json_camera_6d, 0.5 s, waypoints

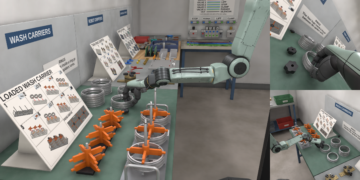R -25 61 1304, -23 80 55, -69 -53 49, 18, tips 20 38 149, 31 75 150, 8 75 150, -13 48 80. Base. Camera 543, -2 -94 -35
{"arm": {"position": [-0.025, 0.061, 1.304], "rotation": [-0.683, 0.268, -0.679, -0.693, -0.531, 0.487], "gripper": 0.018, "thumb": [0.020, 0.038, 0.149], "index": [0.031, 0.075, 0.150], "middle": [0.008, 0.075, 0.150], "ring": [-0.013, 0.048, 0.080]}, "base": [0.000, 0.000, 0.000]}

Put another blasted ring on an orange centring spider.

{"arm": {"position": [-0.024, 0.064, 1.305], "rotation": [-0.683, 0.267, -0.680, -0.693, -0.531, 0.488], "gripper": 0.000, "thumb": [0.020, 0.048, 0.148], "index": [0.030, 0.066, 0.149], "middle": [0.008, 0.066, 0.149], "ring": [-0.013, 0.048, 0.079]}, "base": [0.000, 0.000, 0.000]}
